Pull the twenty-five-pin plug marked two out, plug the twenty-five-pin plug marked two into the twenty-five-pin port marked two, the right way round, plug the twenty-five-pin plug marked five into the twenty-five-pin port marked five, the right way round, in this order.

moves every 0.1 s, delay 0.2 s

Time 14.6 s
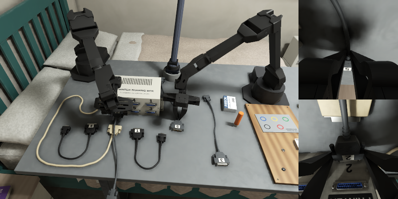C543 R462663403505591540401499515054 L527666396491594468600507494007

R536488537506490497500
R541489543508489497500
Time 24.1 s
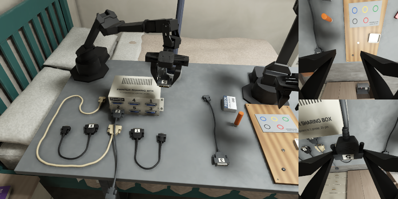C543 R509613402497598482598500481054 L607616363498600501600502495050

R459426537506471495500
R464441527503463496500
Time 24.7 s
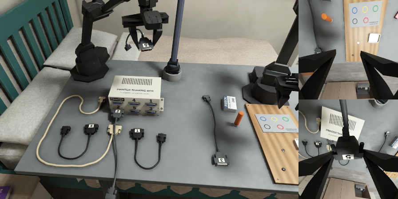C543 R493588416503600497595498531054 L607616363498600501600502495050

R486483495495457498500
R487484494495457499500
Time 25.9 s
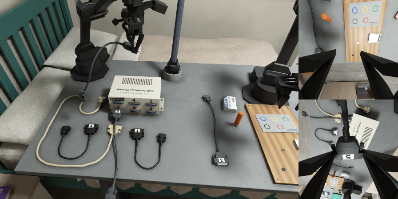C543 R484586406505600494468508595054 L607616364498600501600502496050

R495524430483461499500
R492526423480462499500
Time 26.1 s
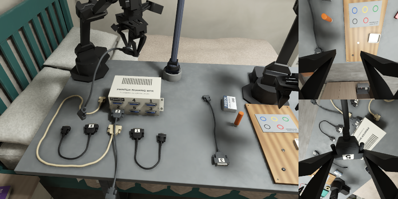C543 R484591396509599489440514579054 L607616364498600501600502496050

R489530421479462501500
R487537424481464504500
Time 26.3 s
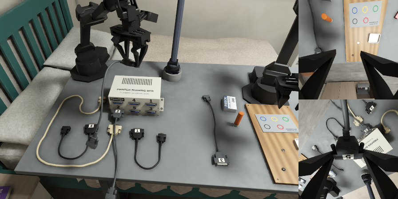C543 R483595388511598484427519566054 L607616364498600501600502496050

R487551440490468508500
R488561461499474510500
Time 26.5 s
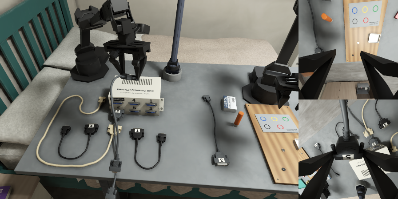C543 R481602371515595474411525539054 L607616364498600501600502496050

R494567492512482511500
R500568519522490510500
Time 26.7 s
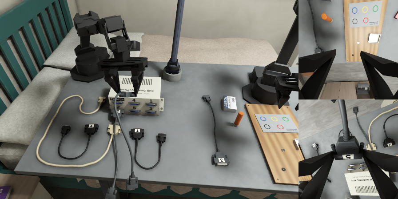C543 R478613363513596475405519523054 L607616364498600501600502496050

R503570542530495509500
R505567554534496506500
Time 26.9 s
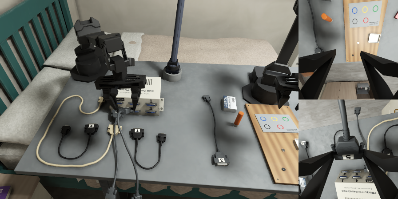C543 R478622363510598482403513518054 L607616364498600501600502496050

R507559562535497501500
R507553564534499498500
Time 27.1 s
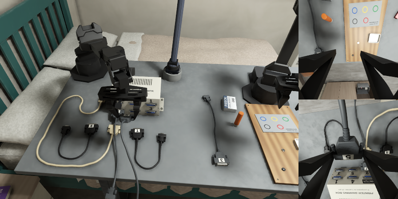C543 R478634370504600500402504518054 L607616364498600501600502496050

R506544559528500497500
R505535550520501497500
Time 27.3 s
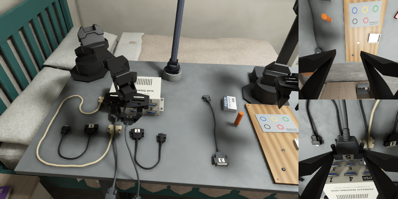C543 R479648382503597525401499516054 L607616364498600501600502496050

R505524536
R505512524503500497500
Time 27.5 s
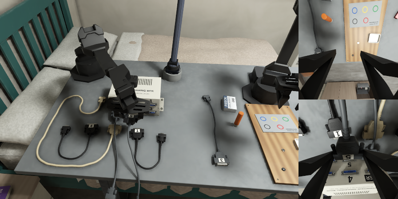C543 R479655389503593537401497517054 L607616364498600501600502496050

R505497512
hold
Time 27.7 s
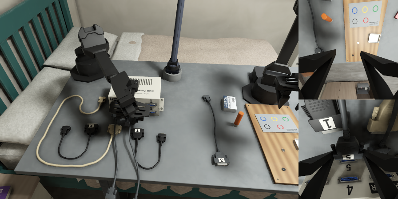C543 R479662396503590544402495517054 L607616364498600501600502496050

hold
hold
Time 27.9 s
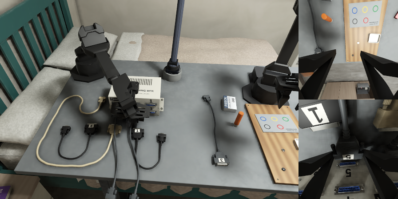C543 R479664398504589545402495517054 L607616364498600501600502496050

hold
R505480499496499496500
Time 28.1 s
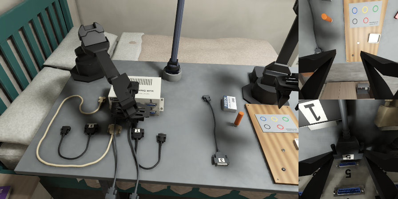C543 R479664398504589545402496517054 L607616364498600501600502496050

R507478499495498494500
R508476500494497494500
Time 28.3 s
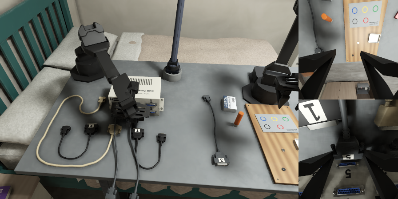C543 R479664398504589545402496517054 L607616364498600501600502496050

R508476500494497494500
R507477500
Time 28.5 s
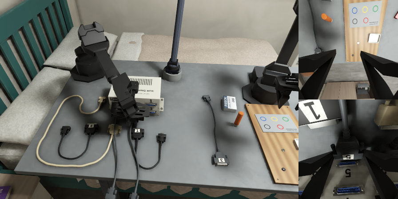C543 R479663398505590544401498516054 L607616364498600501600502496050

R506480499
hold
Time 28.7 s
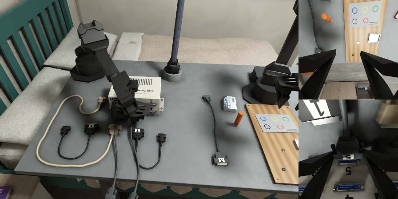C543 R480662399506590543401499515054 L607616364498600501600502496050

hold
R504482500496500497500
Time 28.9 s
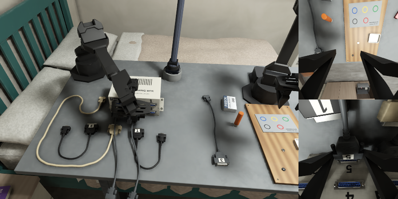C543 R480662399506590543401500515054 L607616364498600501600502496050

R503482501
R503482501
R504482500
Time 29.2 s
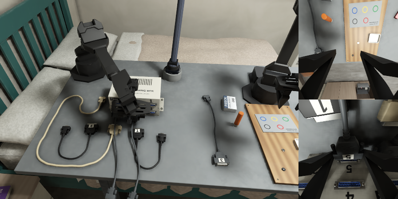C543 R480662399506590543401500515054 L607616364498600501600502496050

hold
hold
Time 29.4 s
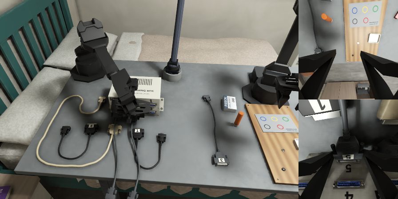C543 R480662399506590542401500515054 L607616364498600501600502496050

R506482500
R507482501
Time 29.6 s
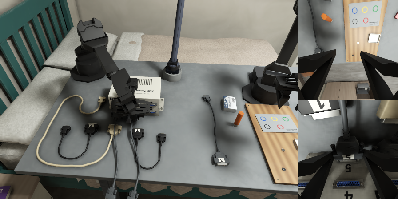C543 R480662400506590542401500515054 L607616364498600501600502496050

R509482504497499497500
R511483506
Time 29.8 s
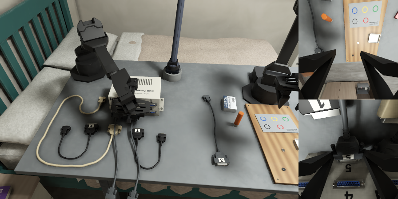C543 R480662400507590542401500515054 L607616364498600501600502496050

R511483507
R511483506498498497500
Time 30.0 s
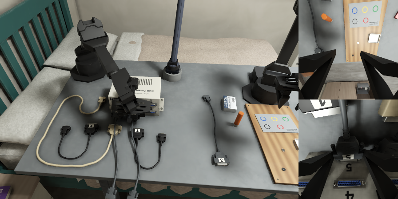C543 R480662400507591542401500516054 L607616364498600501600502496050

R511483506
hold
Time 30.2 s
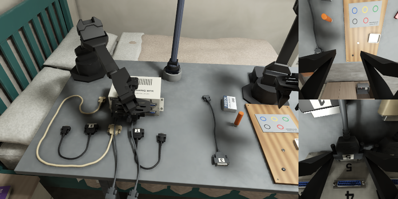C543 R480662400507591542401500516054 L607616364498600501600502496050

R512483507
R516484514499496497500
R522485522500494497500
R530487532501491497500
R537489542504488498500
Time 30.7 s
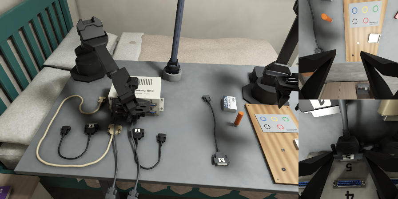C543 R480662401507591542401500516054 L607616364498600501600502496050

R540492549506486499500
R541495554508485500500
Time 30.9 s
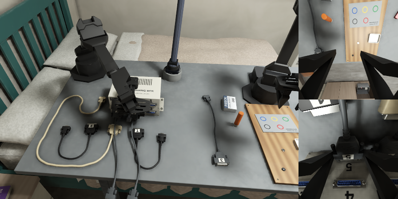C543 R480662401508591541401501517054 L607616364498600501600502496050

R540496556508485500500
R537496553
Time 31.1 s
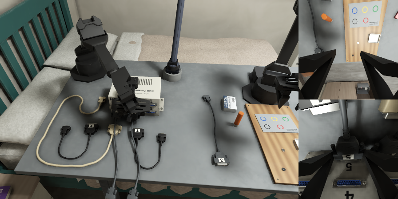C543 R480662401507591542401500516054 L607616364498600501600502496050

R527494537505490500500
R502491497498500499500 L500495499
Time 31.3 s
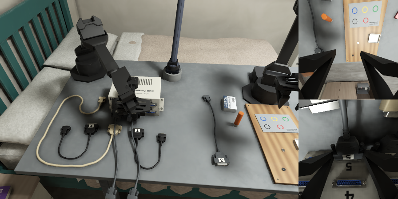C543 R480662402506590542401500515054 L607616364498600501600502496050

hold
hold
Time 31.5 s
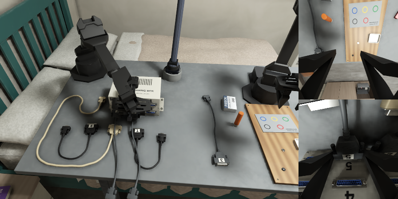C543 R480662402506590542401500515054 L607616364498600501600502496050

hold
hold
R497491493497502499500
R494491489497503499500
R497491492497502499500
R501492496498500499500
R502492497
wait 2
R502491497498500499510
R502491497498500499508
hold
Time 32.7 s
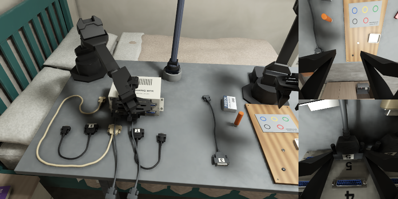C543 R480662402506590542401500515059 L607616364498600501600502496050

hold
hold
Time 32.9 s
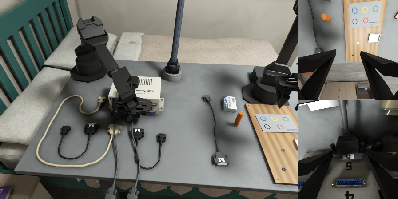C543 R480662402506590542401500515062 L607616364498600501600502496050

hold
R502483493
R502473488
R501460483496500499500
R500451479493500500500
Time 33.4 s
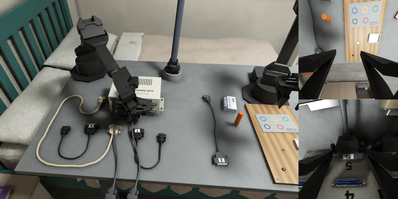C543 R481659401506590542401500515062 L607616364498600501600502496050

R499443478487500501500
R499435479481500502500
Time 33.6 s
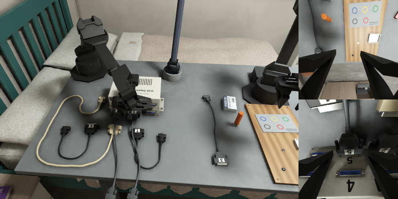C543 R481654398506591541401500515062 L607616364498600501600502496050

R500425481475500502500
R502416484471499501500
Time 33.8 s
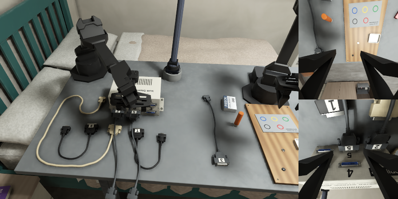C543 R480650396504593537401498515062 L607616364498600501600502496050

R502418488471499501500
R500427492474500500500
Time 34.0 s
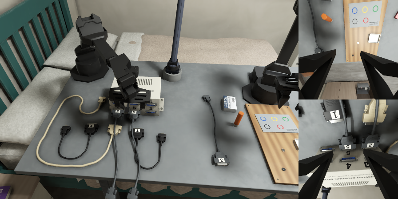C543 R479638393501597522401498515062 L607616364498600501600502496050

R499444495481501499500
hold
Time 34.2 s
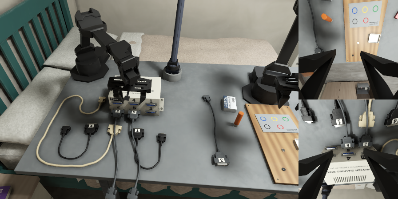C543 R480630391500599512401498515062 L607616364498600501600502496050

R500474497492500498500
hold
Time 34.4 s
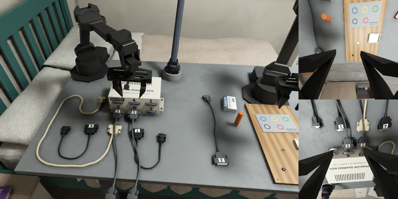C543 R479624391499600504401498515062 L607616364498600501600502496050

R501480499
hold
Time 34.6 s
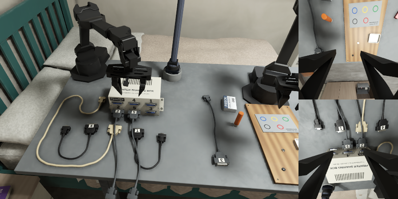C543 R479623390498600503401498516062 L607616364498600501600502496050

hold
hold
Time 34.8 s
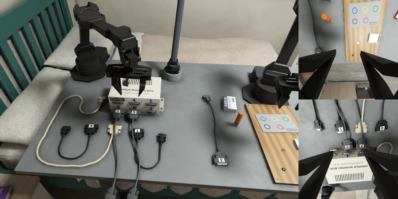C543 R479623390498600502401498516062 L607616364498600501600502496050

hold
R501481501496500497500
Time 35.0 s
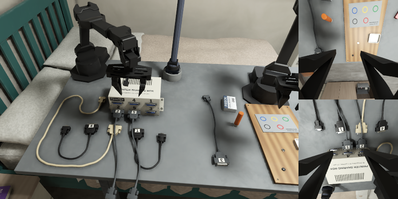C543 R479623390498600502401498516062 L607616364498600501600502496050

hold
hold
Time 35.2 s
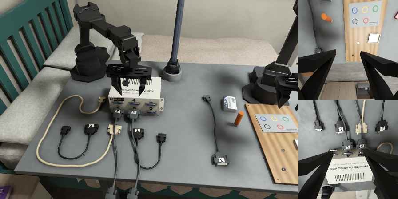C543 R479623390499600502401498516062 L607616364498600501600502496050

hold
hold
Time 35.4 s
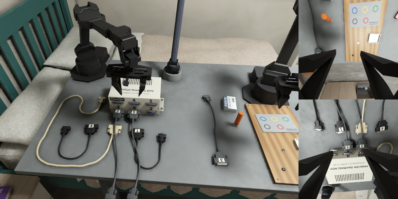C543 R479623390499600502401498516062 L607616364498600501600502496050

done
